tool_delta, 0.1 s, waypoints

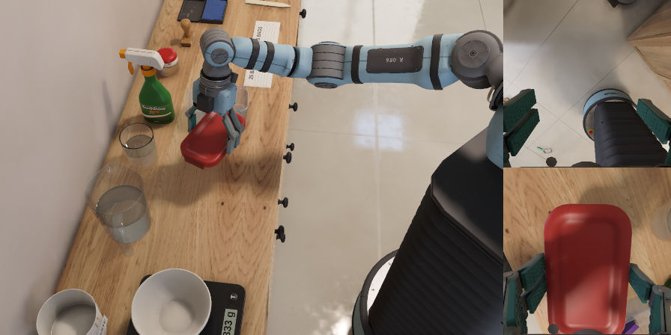R -105 890 745, -11 98 -19, -88 0 48, 97. L 262 926 59, 0 100 0, -61 0 79, 120. Camera 991, -1 80 59, 100 2 0

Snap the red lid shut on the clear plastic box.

R460522489489495539490 L501500500
